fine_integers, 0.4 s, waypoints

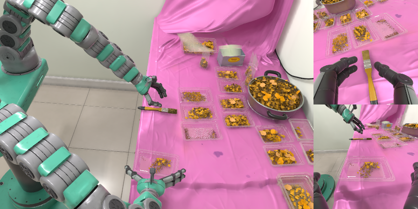R 725 -310 66, 11 92 -39, 99 -10 5, 126, tips 0 -102 126, 12 102 129, -12 102 129. L 738 55 72, 71 -5 -71, -25 -95 -19, 37, tips 0 28 145, 12 -27 146, -12 -27 146. Camera 708 -868 932, 1 72 -69, 100 3 5
72550,-31011,6554,-15694,-14704,-10992,12610,0,-10197,12591,1152,10206,12884,-1152,10206,12884,73829,5525,7188,-27947,4715,-11698,3749,0,2764,14536,1152,-2695,14630,-1152,-2695,14630

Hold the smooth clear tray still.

72573,-30505,5858,-15714,-14709,-10992,12610,0,-10213,12575,1151,10282,12881,-1151,10282,12881,74049,5600,6207,-27940,4727,-11732,3757,0,2783,14542,1152,-2712,14611,-1152,-2712,14611
